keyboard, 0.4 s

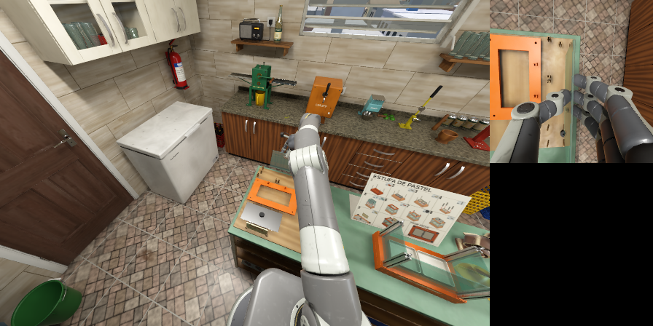R 266 708 762, -21 96 19, 38 -9 92, 0, tips 0 -12 175, 30 10 178, 0 9 178, -30 9 178. Base. Camera 934, 0 72 70, 100 0 0

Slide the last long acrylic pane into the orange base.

> d66 r31 s57 e1
